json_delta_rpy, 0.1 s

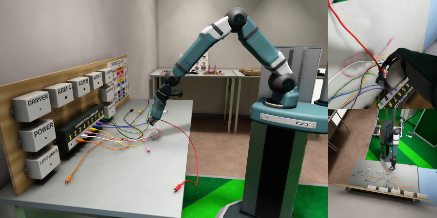R 349 -520 103, -24 -73 -65, 75 28 -60, 2, tips 17 34 106, 19 57 108, 7 45 66. Base. Camera 1157 134 491, -78 -55 -31, -58 82 -1

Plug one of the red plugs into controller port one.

{"arm": {"grip": 0.00}, "base": {"forward": 8.5, "left": 0.0, "turn_left": -0.1}}
